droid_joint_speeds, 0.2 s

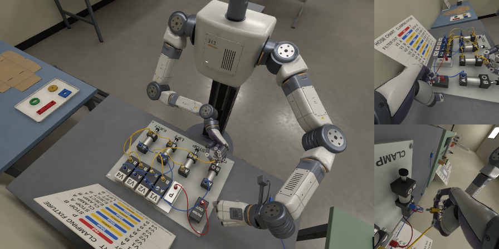R joints 29 10 -77 110 -26 -51 -22, 457 160 132, 95 6 -30, -6 100 -1, 2, tips 16 33 107, 25 55 107, 7 45 62, -10 44 56, -22 42 51. L joints 66 47 -66 66 112 -74 -43, 592 266 150, -29 -17 -94, -51 86 0, 21, tips 15 -22 124, 15 -72 126, 6 -44 74, -10 -40 67, -22 -39 60. Torso joints 764. Base. Camera 814 211 897, -51 -26 -82, -50 87 3

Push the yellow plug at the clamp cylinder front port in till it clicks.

[-0.24, -0.10, -0.05, -0.22, -0.50, 0.13, 0.17, 1.00, 0.005, 0.003, -0.002, 0.000, 0.000, 0.000, 0.000, 0.000, 0.000, 0.000, 0.000, 0.000, 0.000, 0.000, 0.000, 0.00, 0.00, 0.00, 0.00, 0.00, 0.00, 0.00, 0.79, 0.000, 0.000, 0.000, 0.000, 0.000, 0.000, 0.000, 0.000, 0.000, 0.000, 0.000, 0.000, 0.000, 0.000, 0.000, 0.000, 0.000, 0.000, 0.00]
